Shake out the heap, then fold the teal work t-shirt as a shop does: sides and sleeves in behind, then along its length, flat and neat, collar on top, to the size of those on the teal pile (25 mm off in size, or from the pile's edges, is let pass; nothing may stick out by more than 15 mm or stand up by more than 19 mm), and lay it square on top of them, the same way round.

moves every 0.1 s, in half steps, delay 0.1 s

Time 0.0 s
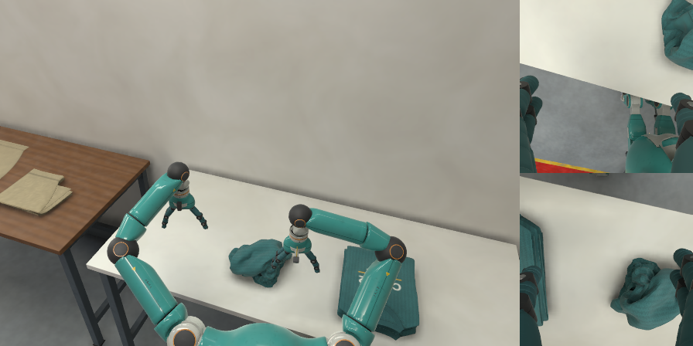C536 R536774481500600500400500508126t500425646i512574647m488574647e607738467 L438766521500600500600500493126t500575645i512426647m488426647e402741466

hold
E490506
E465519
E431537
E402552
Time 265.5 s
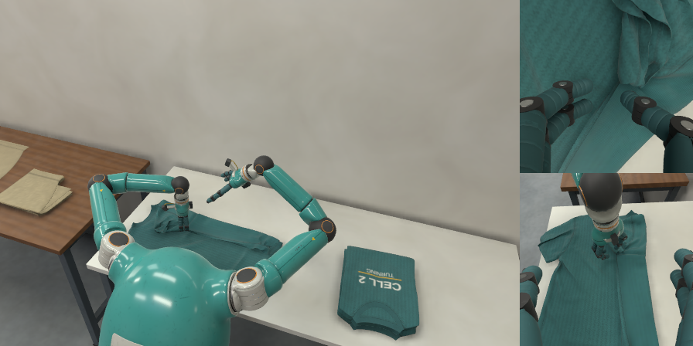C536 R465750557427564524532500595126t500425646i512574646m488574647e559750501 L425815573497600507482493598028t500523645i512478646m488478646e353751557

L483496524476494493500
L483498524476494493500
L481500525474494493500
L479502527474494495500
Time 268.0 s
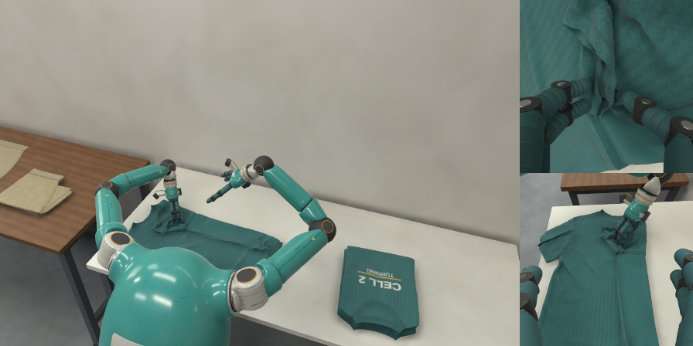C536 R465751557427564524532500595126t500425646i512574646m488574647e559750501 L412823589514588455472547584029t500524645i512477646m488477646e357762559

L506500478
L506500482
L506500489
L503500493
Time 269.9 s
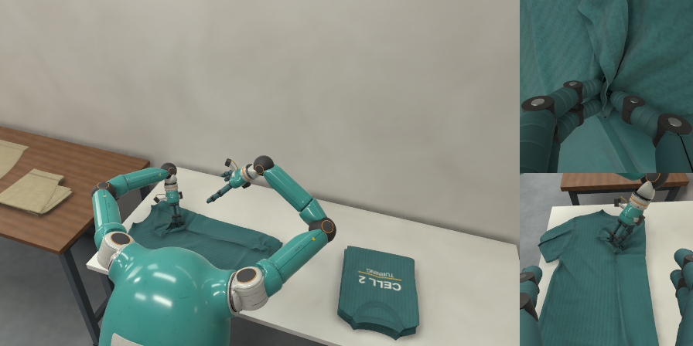C536 R465751557427564524532500595126t500425646i512574646m488574647e559750501 L414823584514588455472547584006t500512646i512489647m488489647e354762557

Lt500495500i500505500m500505500
Lt500495500i500505500m500505500
Lt500495500i500505500m500505500
Lt500494500i500506500m500506500
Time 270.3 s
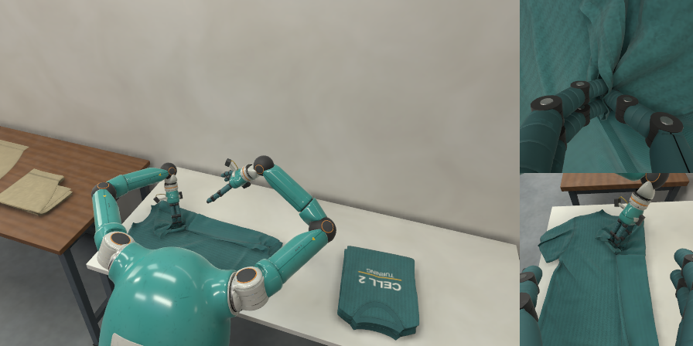C536 R465751557427564524532500595126t500425646i512574646m488574647e559750501 L414823584514588455472547584000t500507647i512494648m488494648e354762557

Lt500495498i500504498m500504498
Lt500489495i500509496m500509496
Lt500484492i500513494m500513494
Lt500483491i500514494m500514494
hold
L500502500
hold
L500502500
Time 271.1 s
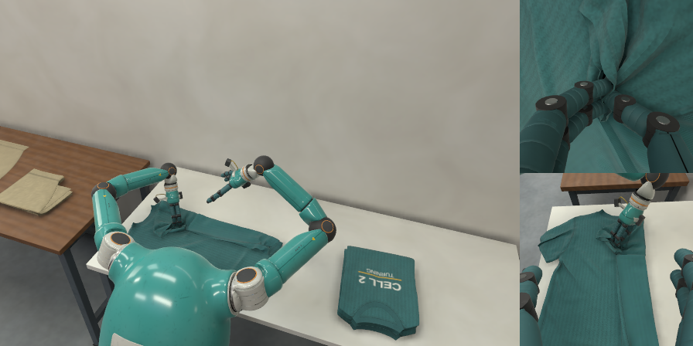C536 R465751557427564524532500595126t500425646i512574646m488574647e559750501 L414824584514588455472547584000t500505647i512497647m488496647e354762557

L500502500
hold
L500502500
hold
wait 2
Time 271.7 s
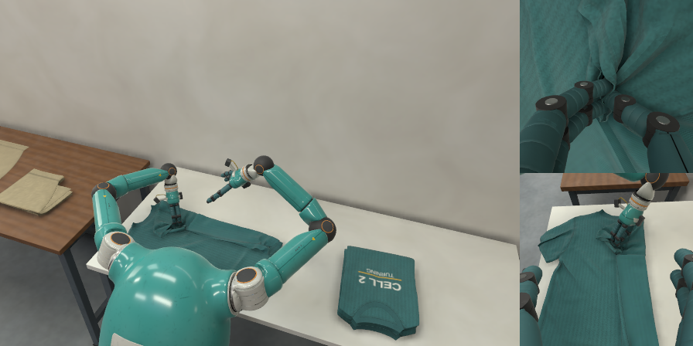C536 R465751557427564524532500595126t500425646i512574646m488574647e559750501 L414824584514588455472547584000t500505647i512497647m488496647e354762557

L500494498504500501500
L502490498509500502500
L503484495513500503500
L504482491515500505500
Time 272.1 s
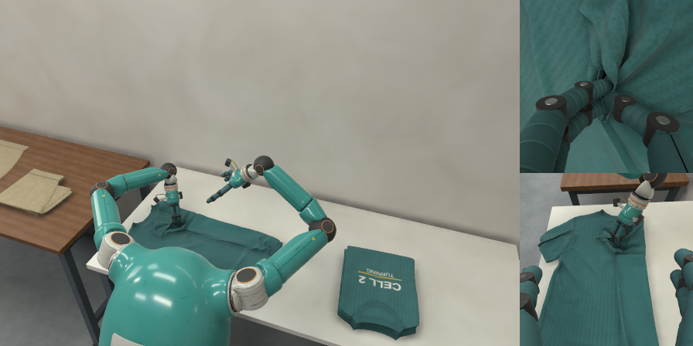C536 R465751557427564524532500595126t500425646i512574646m488574647e559750501 L414823584513590459472543586000t500505647i512497647m488496647e353761557

L502482489515500505500
L504488489515500505500
L504492489518500506500
L505496487518500506500
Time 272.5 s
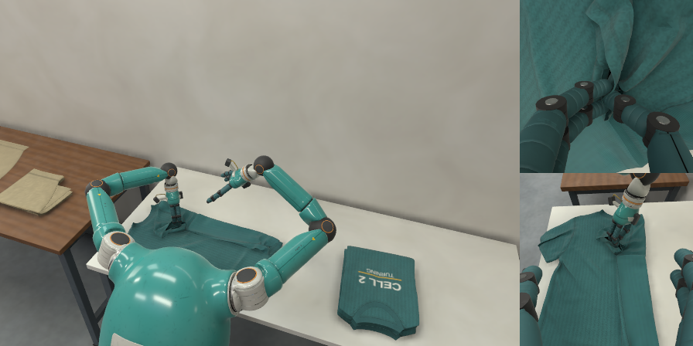C536 R465751557427564524532500595126t500425646i512574646m488574647e559750501 L415820582509595470470531590000t500505646i512497647m488496647e350757555

L505498485515500505500
L504498483515500505500
L506498482515500505500
L506498482515500505500
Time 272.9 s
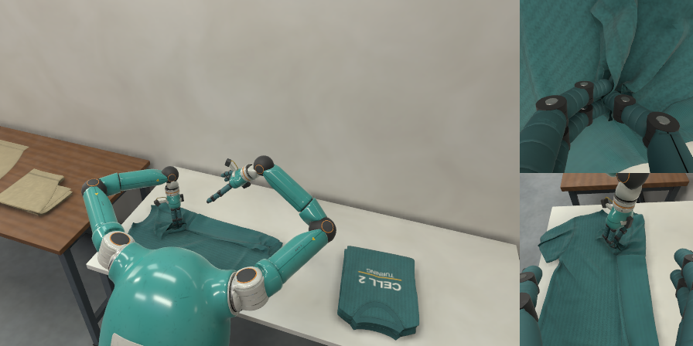C536 R465751557427564524532500595126t500425646i512574646m488574647e559750501 L416819579505598483469518593000t500505646i512497647m488496647e347755554

L505500485513500505500
L504500489509500504500e495488497
L503500493504500501500
hold
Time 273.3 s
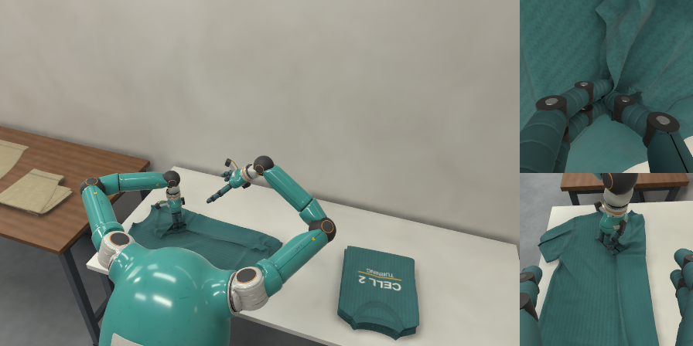C536 R465751557427564524532500595126t500425646i512574646m488574647e559750501 L417819576502600491469509595000t500505646i512497647m488496647e347753553

hold
hold
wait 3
L502500498504500501500
L503502493509500504500
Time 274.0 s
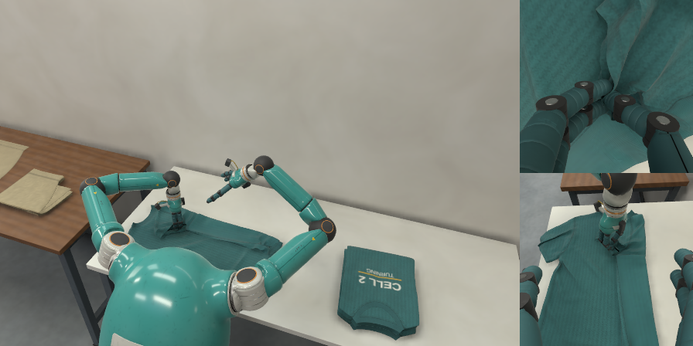C536 R465751557427564524532500595126t500425646i512574646m488574647e559750501 L417819576502600492469509595000t500505646i512497647m488496647e346753553

L504504489515500505500
L503504487518500506500
L503504487520500506500
L506506489520500506500
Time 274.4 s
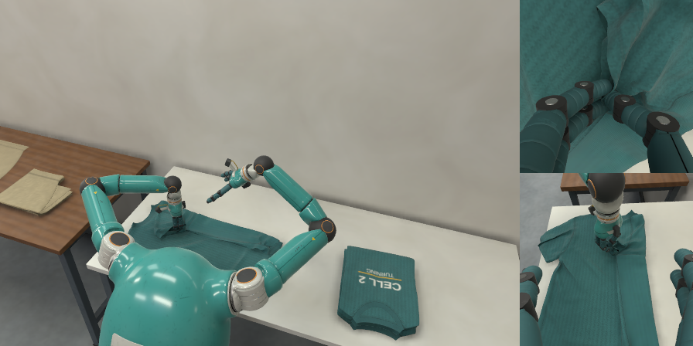C536 R465751557427564524532500595126t500425646i512574646m488574647e559750501 L417820574498600503469497595000t500505646i512497647m488496647e347752553

L506508489520500506500
L504508489520500506500
L504508489520500506500
L504506489520498506500
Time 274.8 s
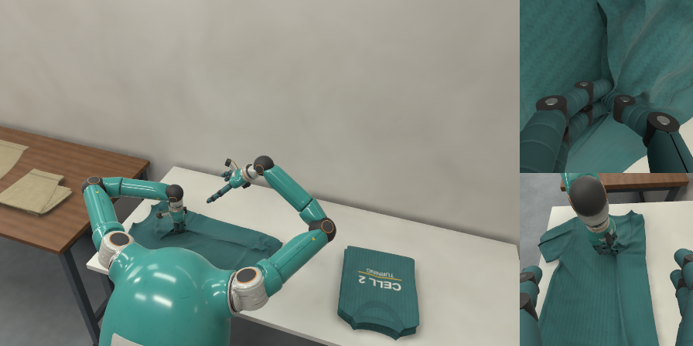C536 R465751557427564524532500595126t500425646i512574646m488574647e559750501 L418821572494598518470481593000t500505646i512497647m488496647e348752554

L504508489520498506500
L504510489518500506500
L504510489518500506500
L504510491518500506500
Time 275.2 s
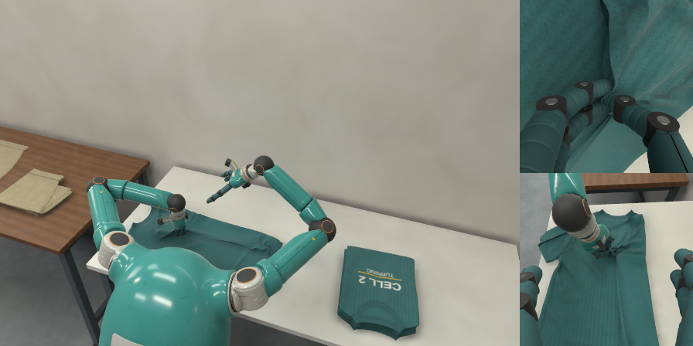C536 R465751557427564524532500595126t500425646i512574646m488574647e559750501 L419823569489594532470467589000t500505646i512497647m488496647e351754556

L502510491516500507500
L501506494511500504500
L500502498506500501500
L500502500
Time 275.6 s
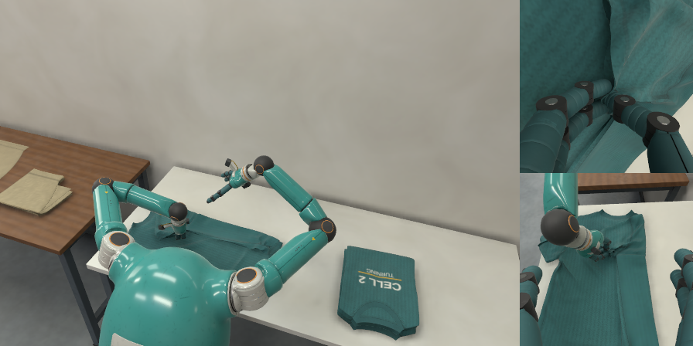C536 R465751557427564524532500595126t500425646i512574646m488574647e559750501 L419825568486590541471457585000t500504646i512497647m488496647e356756558

hold
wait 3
Lt500486493i500510495m500511495
L500498500t500497496i500501497m500502497
L500498500500500502500t500509499i500490499m500490499
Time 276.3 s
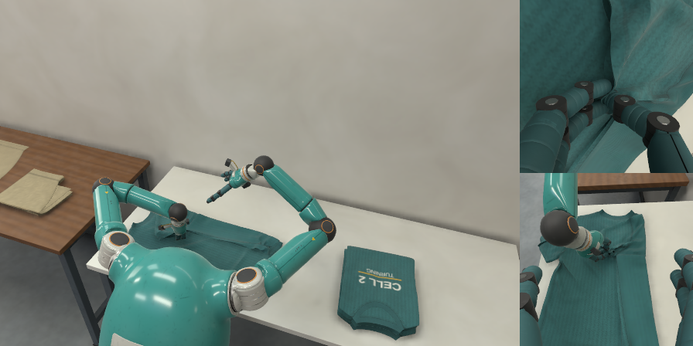C536 R465751557427564524532500595126t500425646i512574646m488574647e559750501 L419825568486590542472456585000t500505646i512497647m488496647e356757558

L500498500t500514500i500486500m500486500
L500498500t500515501i500485501m500485501
Lt500509500i500491500m500492500
L500498500t500503500i500497500m500497500
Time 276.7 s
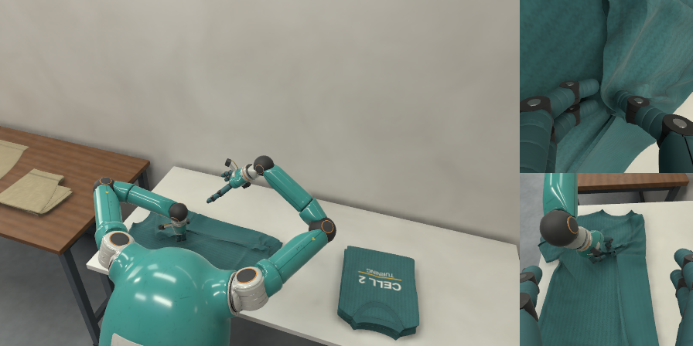C536 R465751557427564524532500595126t500425646i512574646m488574647e559750501 L419824568485590542472456585018t500518646i512483647m488483647e356757558

hold
hold
hold
L502494489493500497500
L506488480487500495500
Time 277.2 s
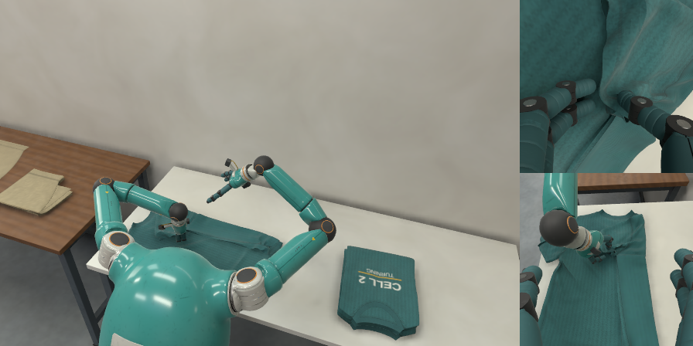C536 R465751557427564524532500595126t500425646i512574646m488574647e559750501 L420824568486590541472456586021t500520645i512482646m488481647e356756558

L503478485480504494500e481474490
L496470493476510495500
L486458503474514495500
L476452511475518497500
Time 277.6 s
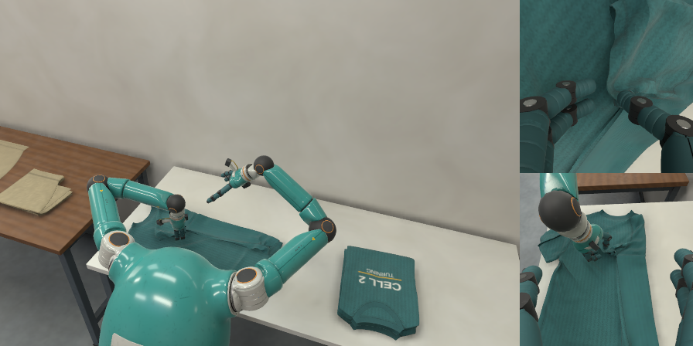C536 R465750557427564524532500595126t500425646i512574646m488574647e559750501 L420819565491596527475471592021t500520645i512482646m488481647e352752556

L466448515477520497500
L463450516477518497500
L461454517481516498500
L463460518487516499500
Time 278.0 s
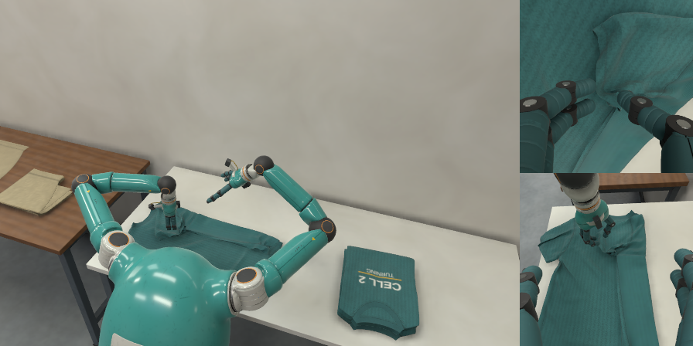C536 R465751557427564524532500595126t500425646i512574646m488574647e559750501 L412808568496599511487488598021t500520645i512482646m488481647e342746549

L461464517492516500500
L459466519496516499500
L457466519496516501500
L455468520496514501500
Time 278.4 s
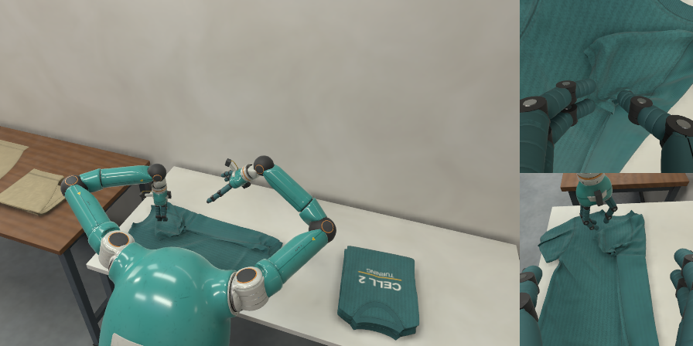C536 R465751557427564524532500595126t500425646i512574646m488574647e559750501 L404800572498600506499494600021t500520645i512482646m488481647e335743543

L453468520496514501500
L451472521496516501500
L450474523496516499500
L448474525498514498500
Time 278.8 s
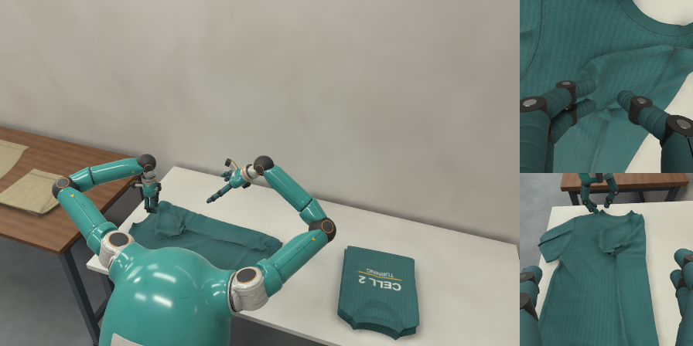C536 R465751557427564524532500595126t500425646i512574646m488574647e559750501 L394793576499600503511497599021t500520645i512482646m488481647e330741537

L444476526498514500500
L446480524496514501500
L455484520496512501500
L466490515498508500500
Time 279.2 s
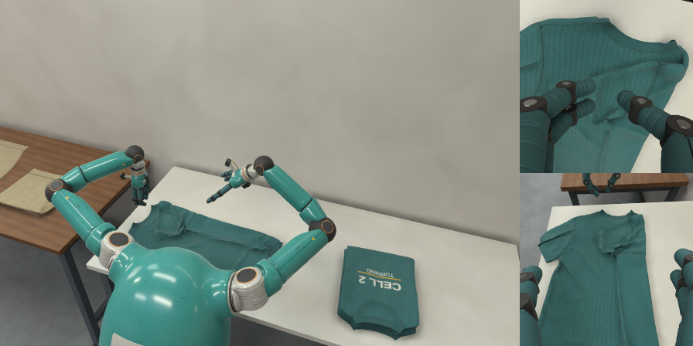C536 R465751557427564524532500595126t500425646i512574646m488574647e559750501 L382788581500600501521499598021t500520645i512482646m488481647e327740533

L482496510
hold
L500500500
hold
L502500500t500496500i500504500m500504500
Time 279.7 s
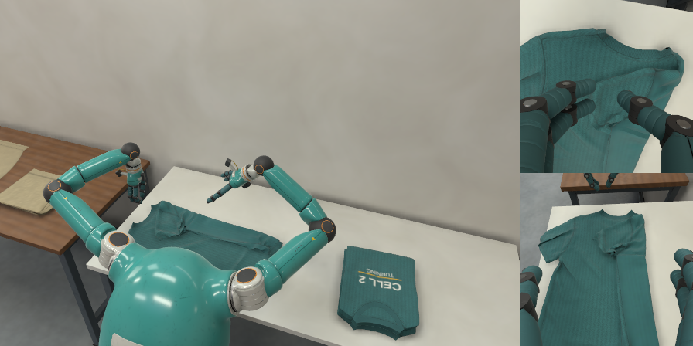C536 R465751557427564524532500595126t500425646i512574646m488574647e559750501 L379787583500600500523500597021t500520645i512482646m488481647e326739531

L517504503502496502500t500495500i500505500m500505500
L532508505502490502500t500495500m500505500
L549514508505482503500i500502500m500502500e525500529
L561522509507478503500t500496499i500503499m500503499
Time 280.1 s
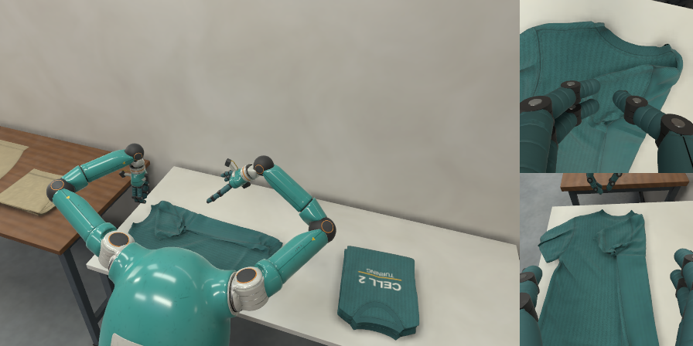C536 R465751557427564524532500595126t500425646i512574646m488574647e559750501 L383789584499600501518499598012t500515645i512486646m488486647e327740534

L565526509509476502500t500498500i500503500m500503500
L561530507509474504500t500496499i500503499m500504499
L559534506507474505500t500500501i500501500m500501500
L556536504507476503500t500497499i500502499m500502499
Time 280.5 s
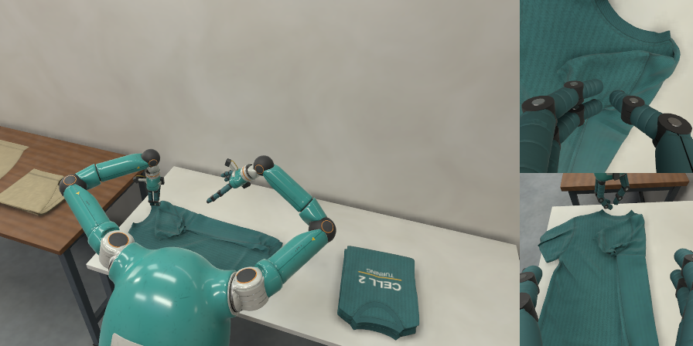C536 R465750557427564524532500595126t500425646i512574646m488574647e559750501 L397794586495600507500493600005t500511645i512489646m488489646e335741542

L551538501509476502500t500501501i500500501m500500501
L547538498509476502500
L542540495507474503500
L540542494509474502500
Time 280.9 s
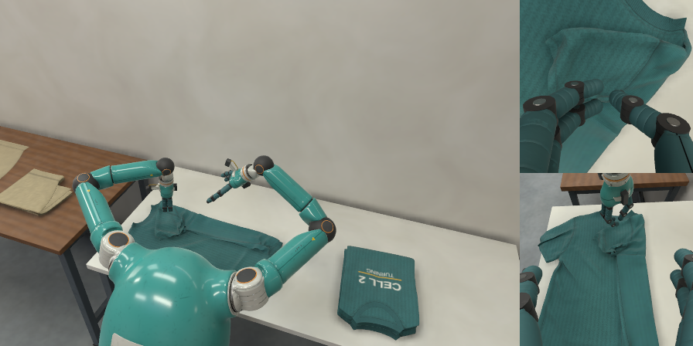C536 R465750557427564524532500595126t500425646i512574646m488574647e559750501 L408803586491599511482487597006t500512646i512489647m488489647e343745550

L535546492511474504500
L532550489513474505500
L530554489515474505500e535516521
L527554490517474503500
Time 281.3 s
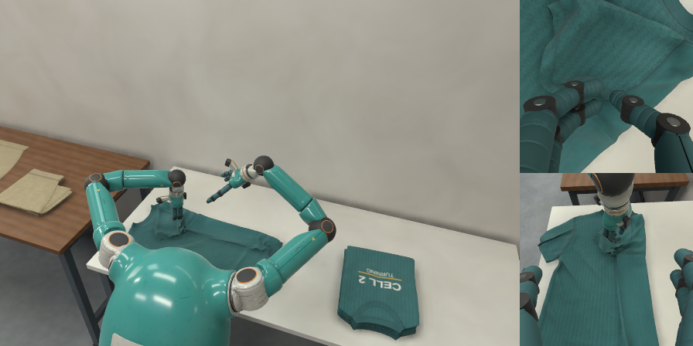C536 R465751557427564524532500595126t500425646i512574646m488574647e559750501 L415813584484597517464478591006t500512646i512489647m488489647e351749555

L521546493513478503500
L513538495509484502500
L506520499504492501500
hold
